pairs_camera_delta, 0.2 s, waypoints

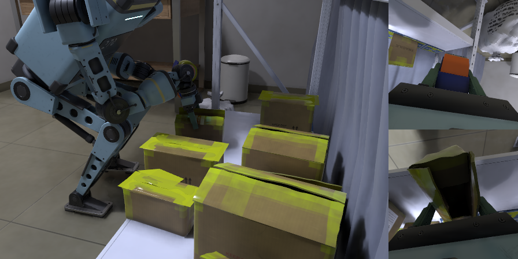R 14 -33 1329, 28 90 33, 20 -39 90, 84. L -66 -194 1562, 85 34 39, -25 -39 89, 58. Base. Camera 899, 0 -92 -40

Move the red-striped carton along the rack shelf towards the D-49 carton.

R: position x=+0 y=+0 z=+0 rotation rx=-0.1 ry=+0.0 rz=+0.0 grip=-2 | L: position x=+0 y=-1 z=+0 rotation rx=+0.0 ry=+0.1 rz=-0.1 grip=-9 | base forward=-7 left=-21 turn_left=-0.6
